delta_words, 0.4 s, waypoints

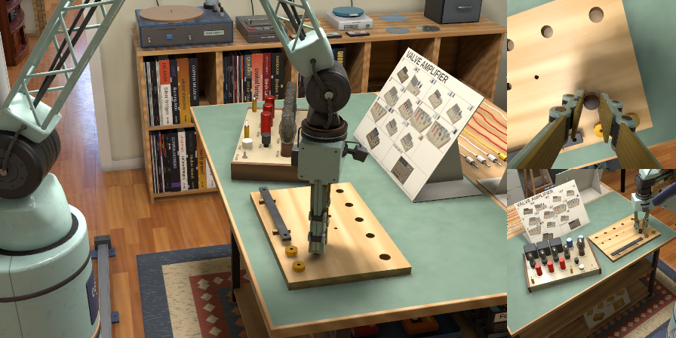R 136 756 1176, 0 100 0, -23 0 -97, 26. Camera 809, 0 45 89, 100 0 0

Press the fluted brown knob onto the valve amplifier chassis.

R left 52 up 39 away 131 ccw 2 close 26
